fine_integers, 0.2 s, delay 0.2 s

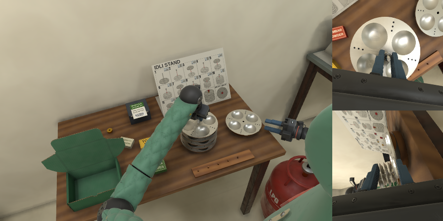R 528 -538 61, 90 40 -14, -13 -5 -99, 39. L 692 -234 173, 16 -32 -93, -89 -46 0, 16. Base. Camera 100 246 991, 63 -33 -71, -54 -83 -9
52816,-53823,6102,-14925,9728,-8436,3872,69225,-23386,17293,24897,-15190,4586,1573,0,0,0

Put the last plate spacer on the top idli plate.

55095,-52757,5315,-14885,9671,-8502,3872,69220,-23332,16353,24888,-15184,4576,3325,-4,0,3
